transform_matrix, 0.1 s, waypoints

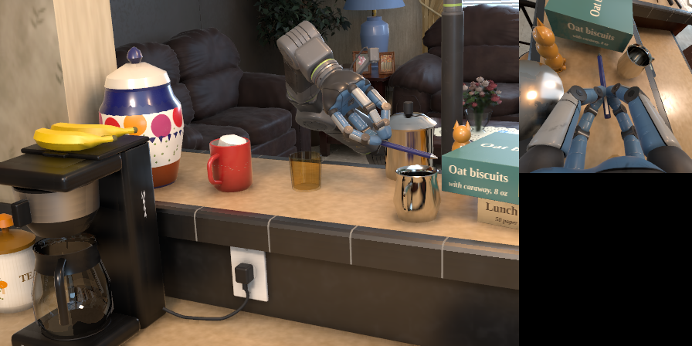R 319 582 109, -35 71 -61, 92 12 -38, 5, tips 0 -8 146, 9 1 146, 2 13 146, -14 -2 147. Camera 901 1871 456, -25 -93 -28, -96 28 -6
matrix: 0.193 0.919 -0.345 0.319 0.695 0.121 0.709 0.582 0.693 -0.377 -0.615 0.109; gripper: 0.005; thumb: 0.000 -0.008 0.146; index: 0.009 0.001 0.146; middle: 0.002 0.013 0.146; ring: -0.014 -0.002 0.147

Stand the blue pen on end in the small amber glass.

matrix: -0.077 0.985 -0.151 0.343 0.620 0.166 0.767 0.555 0.781 -0.034 -0.624 0.139; gripper: 0.000; thumb: 0.000 -0.006 0.146; index: 0.005 0.001 0.144; middle: 0.000 0.008 0.145; ring: -0.009 0.000 0.145
